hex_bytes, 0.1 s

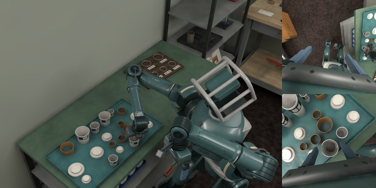R -4 1339 1131, -14 90 40, 94 0 33, 73. L 150 994 698, 0 100 0, -44 0 90, 110. Base. Camera 1422, 2 67 74, 100 -2 0

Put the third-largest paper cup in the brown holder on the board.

7D0800864800800800570800800800800800800000800800800
